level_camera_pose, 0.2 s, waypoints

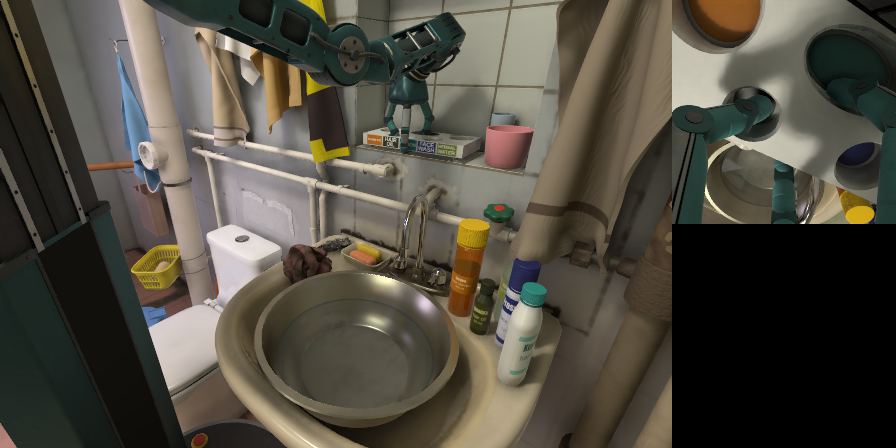R 171 168 856, 2 99 16, 75 9 -66, 53, tips 0 -20 152, 39 23 154, -33 19 155. Base. Camera 577, -1 42 91, 100 1 0
R543542464502599516575509434053t500500500i500500500m500500500 B500500500

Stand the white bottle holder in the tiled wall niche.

R543542464503598517575509434059i515509500m489506500
